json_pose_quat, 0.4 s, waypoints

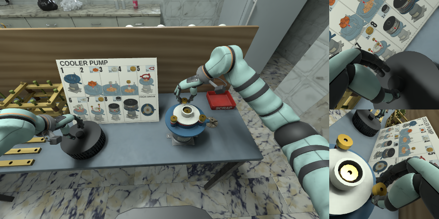R 520 -100 175, -2 0 -100, 28 96 0, 20, tips 11 23 104, 21 54 105, 6 57 105. L 437 327 99, 0 -1 -100, -99 16 0, 36, tips 13 -15 105, 20 -63 106, 5 -63 105. Base. Head -2 41. Camera 148 -2 552, 65 -3 -76, -4 -100 1
{"right": {"position": [0.520, -0.100, 0.175], "rotation": [0.008, -0.141, -0.990, -0.001], "gripper": 0.020, "thumb": [0.011, 0.023, 0.104], "index": [0.021, 0.054, 0.105], "middle": [0.006, 0.057, 0.105]}, "left": {"position": [0.437, 0.327, 0.099], "rotation": [0.003, 0.646, -0.763, 0.001], "gripper": 0.036, "thumb": [0.013, -0.015, 0.105], "index": [0.020, -0.063, 0.106], "middle": [0.005, -0.063, 0.105]}, "base": [0.000, 0.000, 0.000], "head": [-0.041, 0.717]}

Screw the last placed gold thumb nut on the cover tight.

{"right": {"position": [0.521, -0.100, 0.177], "rotation": [0.000, 0.251, -0.968, 0.001], "gripper": 0.034, "thumb": [0.011, 0.016, 0.104], "index": [0.020, 0.064, 0.105], "middle": [0.006, 0.062, 0.105]}, "left": {"rotation": [-0.001, 0.644, -0.765, 0.000], "index": [0.020, -0.064, 0.106], "middle": [0.005, -0.064, 0.105]}, "base": [0.000, 0.001, 0.000]}
